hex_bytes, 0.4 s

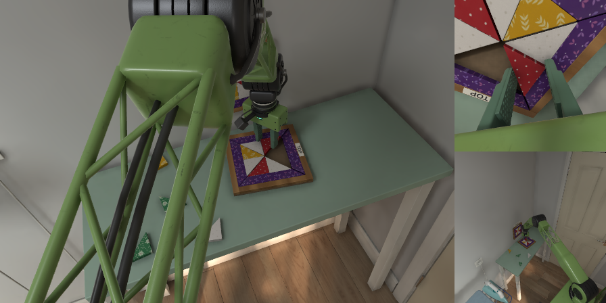R 23 740 698, 0 100 0, -79 0 61, 40. Base. Camera 759, -9 74 67, 99 12 0

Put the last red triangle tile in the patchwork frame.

80080280C800800800785800800800
